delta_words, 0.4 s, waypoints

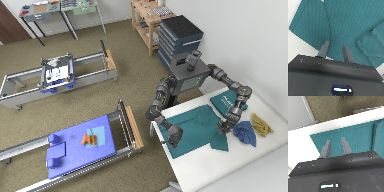R 220 1190 233, 0 100 1, -36 0 93, 34. L 708 1191 358, -1 100 0, -36 0 93, 44. Base. Camera 2081, -2 84 54, 100 2 0

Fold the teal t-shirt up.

R up 1 away 1 L left 1 up 1 away 1 tipaway 0 B571500499
